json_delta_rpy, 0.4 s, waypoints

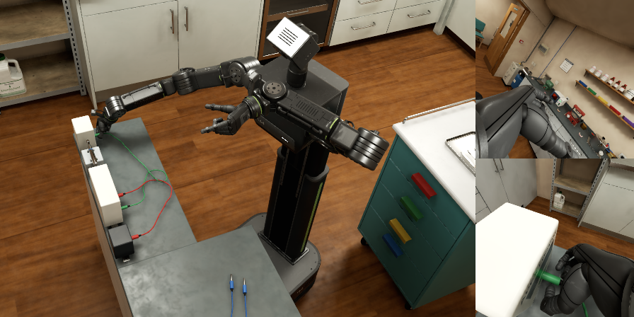R 459 -649 31, 51 12 -85, -37 -86 -34, 18, tips 14 18 90, 14 61 91, 6 37 62, -8 34 55, -18 33 50. L 492 41 665, 65 -74 -18, -75 -66 1, 59, tips 13 9 104, 13 -87 104, 5 -37 63, -9 -33 57, -18 -32 51. Base. Camera 1203 797 1670, -50 -44 -74, -72 69 7

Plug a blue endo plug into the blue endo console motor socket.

{"right": {"position": {"x": -12.9, "y": 1.0, "z": 28.1}, "rotation": {"roll": 0.0, "pitch": 0.1, "yaw": 1.5}, "thumb": {"thumb_x": -0.1, "thumb_y": -0.4, "thumb_z": 0.1}, "index": {"index_x": -0.5, "index_y": 0.1, "index_z": 0.0}, "middle": {"middle_x": 0.0, "middle_y": 0.5, "middle_z": -0.6}, "ring": {"ring_x": 0.0, "ring_y": 0.0, "ring_z": 0.2}, "little": {"little_x": 0.2, "little_y": 0.0, "little_z": 0.0}}, "left": {"position": {"x": 50.6, "y": 21.1, "z": -60.3}, "rotation": {"roll": 6.6, "pitch": 2.5, "yaw": -7.5}, "grip": 0.38, "thumb": {"thumb_x": 0.1, "thumb_y": -20.0, "thumb_z": -13.4}, "index": {"index_x": -0.5, "index_y": 19.6, "index_z": -13.4}, "middle": {"middle_x": 0.3, "middle_y": 0.4, "middle_z": 0.6}, "ring": {"ring_x": 0.0, "ring_y": -0.1, "ring_z": -1.2}, "little": {"little_x": 0.3, "little_y": -0.1, "little_z": -0.5}}, "base": {"forward": 0.2, "left": 0.0, "turn_left": 0.0}}
